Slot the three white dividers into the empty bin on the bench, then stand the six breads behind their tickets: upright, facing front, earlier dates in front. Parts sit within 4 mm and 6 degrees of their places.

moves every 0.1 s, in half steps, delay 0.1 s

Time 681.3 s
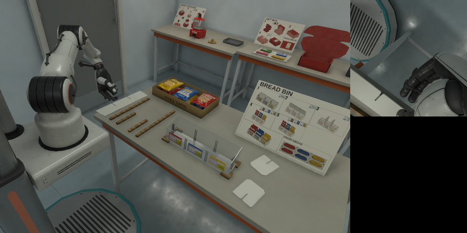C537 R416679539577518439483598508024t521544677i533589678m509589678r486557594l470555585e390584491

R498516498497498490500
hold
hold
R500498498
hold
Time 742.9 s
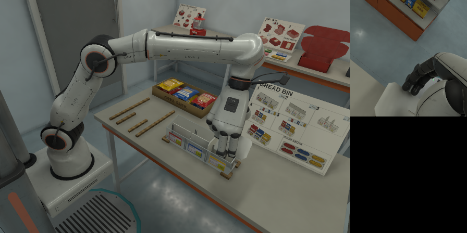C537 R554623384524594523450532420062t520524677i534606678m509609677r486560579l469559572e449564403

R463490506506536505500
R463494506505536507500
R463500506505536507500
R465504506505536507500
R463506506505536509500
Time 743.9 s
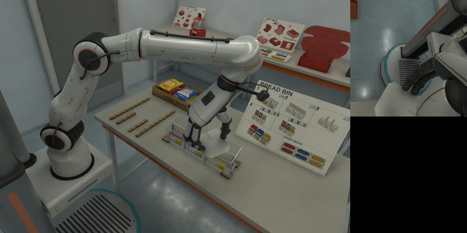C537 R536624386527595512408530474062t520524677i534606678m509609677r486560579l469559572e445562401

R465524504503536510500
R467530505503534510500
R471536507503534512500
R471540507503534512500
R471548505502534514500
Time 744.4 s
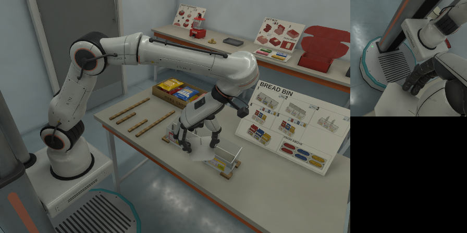C537 R527632387522598505403521507062t520524677i534606678m509609677r486560579l469559572e444562400

R471552505502534514500
R473558505500534514500
R473558505500534514500
R474558503502534514500
R475556503503532512500
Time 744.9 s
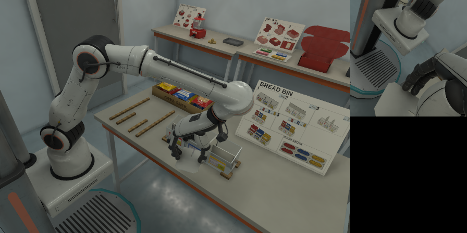C537 R519648388509600500408508539062t520524677i534606678m509609677r486560579l469559572e446563397

R475552505501532512500
R477544504501526510500
R486528502501518506500
R492514501502510502500
hold
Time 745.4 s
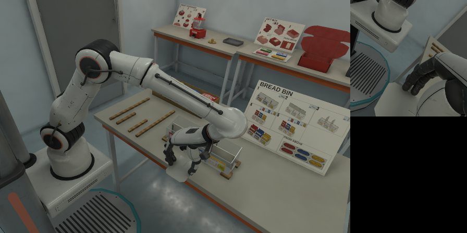C537 R514660389499600499420500560062t520524677i534606678m509609677r486560579l469559572e449565395

hold
hold
B501504499
B504514497
B507525495
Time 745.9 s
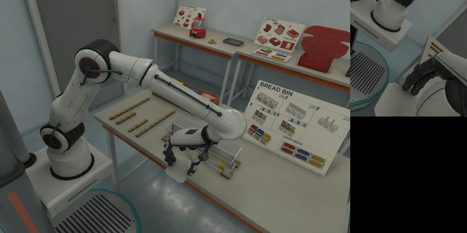C537 R514661389499600500420500560062t520524677i534606678m509609677r486560579l469559572e449565395

B508527494
B505517496
hold
hold
hold
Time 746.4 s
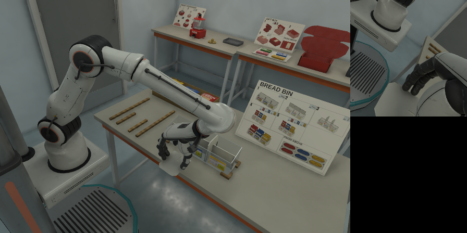C537 R508660395500600499421500561062t520524677i534606678m509609677r486560579l469559572e442565402

hold
R502500500
R524510499
R551522497
R573532498
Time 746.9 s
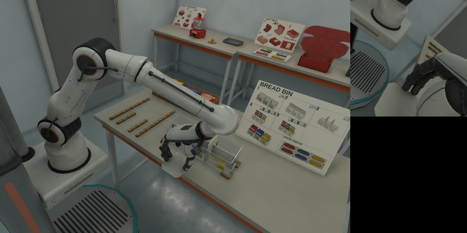C537 R512662395499600500421500561062t520524677i534606678m509609677r486560579l469559572e445566401

R583536497500500498500
R581538499
R566538499
R538540498
R514540500
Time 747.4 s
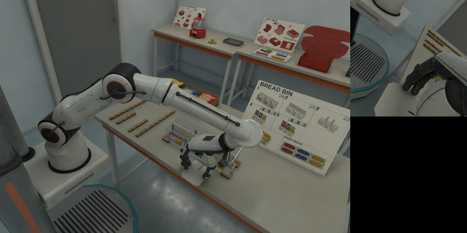C537 R532672395498600500421499561062t520524677i534606678m509609677r486560579l469559572e463583398

R502530500
R498516500
R498506500
hold
hold
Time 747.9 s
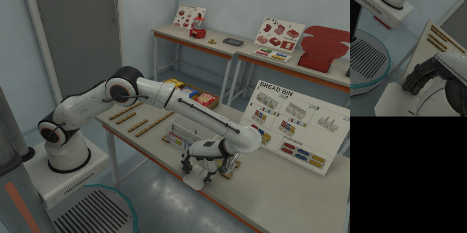C537 R533678394500600500421500561062t520524677i534606678m509609677r486560579l469559572e465585398

Rt502509499i499496500m500497500r500501501l500500501
Rt501501500i499504500m500503500r500499505l501500504
Rt501491500i500512500m500509500r500497512l501497509
Rt501488500i500514500m500511500r500499508l501497510
Rt501486500i500513500r500499504
Rt501489500i500505500r500500503l501499504
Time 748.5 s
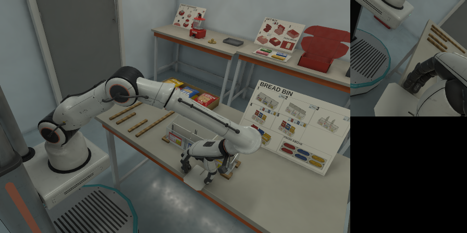C537 R533678394500600500421500561077t521519676i534617678m509618678r486558589l469556581e465585398

Rt500492500i500501500r500499504
Rr500500503
Rr500500502
hold
Rt500499500
